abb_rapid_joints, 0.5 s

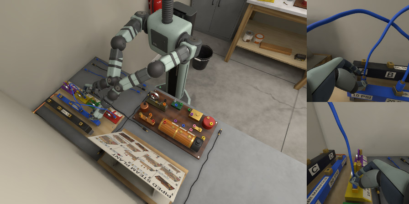R joints 101 -15 19 54 68 2 99, 687 -203 84, 78 -12 -62, -13 -99 1, 0, tips 15 34 105, 14 47 107, 5 37 53, -9 35 47. L joints 101 -1 47 55 24 19 30, 750 -9 120, 48 -62 -62, -80 -60 -2, 11, tips 12 -22 104, 13 -56 105, 5 -37 62, -9 -34 56. Torso joints 736. Base. Camera 788 599 994, -35 -38 -86, -68 73 -5
T_ROB_R: MoveAbsJ [100.7,-14.9,19.5,53.7,67.9,2.1,99.0], vmax, fine, tool0;
T_ROB_R: g_MoveTo 0.0;
T_ROB_R: Set_thumb [15.4,33.8,105.2];
T_ROB_R: Set_index [13.9,47.1,106.5];
T_ROB_R: Set_middle [5.2,37.4,52.7];
T_ROB_R: Set_ring [-8.6,35.5,46.9];
T_ROB_L: MoveAbsJ [100.6,-0.7,46.8,54.8,23.7,19.1,30.5], vmax, fine, tool0;
T_ROB_L: g_MoveTo 11.4;
T_ROB_L: Set_thumb [12.4,-22.4,104.2];
T_ROB_L: Set_index [12.7,-56.2,105.0];
T_ROB_L: Set_middle [5.2,-36.6,62.3];
T_ROB_L: Set_ring [-8.6,-33.5,55.8];
Set_torso [736.4];
Set_base [0.0,0.0,0.0];

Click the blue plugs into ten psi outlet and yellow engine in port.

T_ROB_R: MoveAbsJ [100.4,-14.9,19.5,53.5,67.7,1.9,98.8], vmax, fine, tool0;
T_ROB_R: g_MoveTo 0.5;
T_ROB_R: Set_thumb [15.0,55.5,95.6];
T_ROB_R: Set_index [17.6,23.5,96.0];
T_ROB_R: Set_middle [5.2,37.4,52.6];
T_ROB_R: Set_ring [-8.6,35.5,46.8];
T_ROB_L: MoveAbsJ [101.1,-1.4,47.3,53.7,24.6,18.0,30.6], vmax, fine, tool0;
T_ROB_L: g_MoveTo 10.3;
T_ROB_L: Set_thumb [12.7,-23.0,104.3];
T_ROB_L: Set_index [12.6,-55.2,105.0];
T_ROB_L: Set_middle [5.1,-36.6,61.9];
T_ROB_L: Set_ring [-8.7,-33.5,55.9];
Set_base [0.0,-0.1,0.0];
